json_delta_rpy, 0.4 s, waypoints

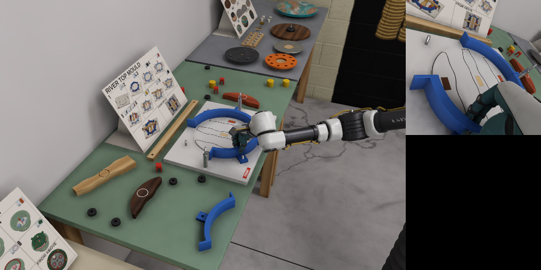R 378 -692 57, 4 -5 -100, -9 -99 4, 11, tips 16 33 125, 23 58 126, 7 59 125, -10 43 56, -22 42 51. Base. Camera 996 211 970, -36 -70 -61, -89 46 -1

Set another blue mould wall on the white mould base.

{"arm": {"position": {"x": -0.2, "y": -1.7, "z": 4.1}, "rotation": {"roll": -0.1, "pitch": 0.0, "yaw": 0.0}, "grip": 0.22, "thumb": {"thumb_x": -0.1, "thumb_y": -6.2, "thumb_z": 0.3}, "index": {"index_x": 0.2, "index_y": 6.7, "index_z": 0.4}, "middle": {"middle_x": 0.1, "middle_y": 6.2, "middle_z": 0.5}, "ring": {"ring_x": -0.1, "ring_y": -0.4, "ring_z": 1.0}, "little": {"little_x": 0.4, "little_y": 0.0, "little_z": -0.1}}, "base": {"forward": -0.3, "left": 0.7, "turn_left": 0.0}}
